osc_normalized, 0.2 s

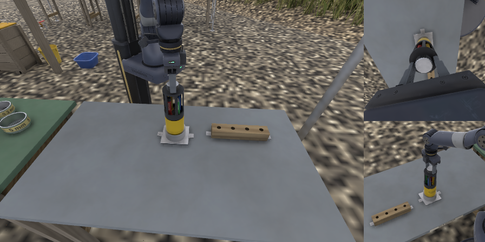R 430 -294 263, 0 0 -100, -65 76 0, 49. Base. Camera 768 -693 582, -44 58 -69, 80 59 -1

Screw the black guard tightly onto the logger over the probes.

[-0.003, -0.002, 0.003, 0.000, 0.001, 0.676, 0.10, 0.000, 0.000, 0.000]
